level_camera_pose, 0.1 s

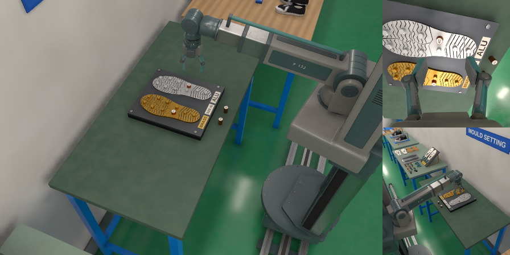R 0 999 1094, 0 100 0, 98 0 -18, 65. Base. Camera 2009, 0 79 61, 100 1 0
R500750523500600500598500482065 B500500500

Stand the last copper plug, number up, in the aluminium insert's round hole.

R505739522500600500598500482096
